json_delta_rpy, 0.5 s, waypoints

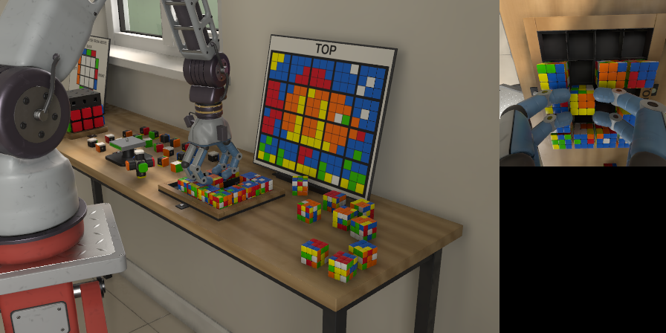R 589 -375 820, 0 -1 -100, 37 -93 0, 29, tips 18 -23 130, 18 22 131, -18 22 130, -18 -23 131. Base. Camera -568 -62 1286, 89 -31 -34, -34 -94 -2

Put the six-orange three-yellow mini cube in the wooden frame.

{"arm": {"position": {"x": 0.1, "y": -0.1, "z": -1.0}, "grip": 0.27, "thumb": {"thumb_x": 0.0, "thumb_y": -2.2, "thumb_z": -0.1}, "index": {"index_x": 0.0, "index_y": 2.0, "index_z": -0.1}, "middle": {"middle_x": 0.0, "middle_y": 3.0, "middle_z": 0.0}, "ring": {"ring_x": 0.0, "ring_y": -3.4, "ring_z": -0.2}}}
